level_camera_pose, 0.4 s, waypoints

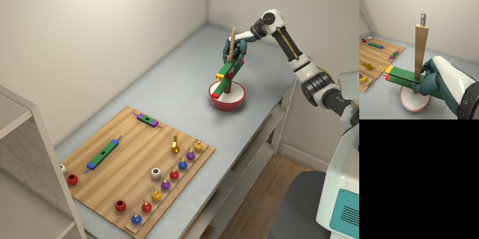R 200 861 1199, -26 85 -45, -87 0 50, 16, tips 16 25 124, 15 68 126, 7 44 68, -10 42 60, -22 40 55. Base. Camera 1074, 0 70 71, 100 0 0
R550715550474585455413500550016t500500500i500500500m500500500r500500500l500500500 B500500500

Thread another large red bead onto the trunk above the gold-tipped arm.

R550715550473585455413499549034t499489500i500513499m500500505r500499503l500499503
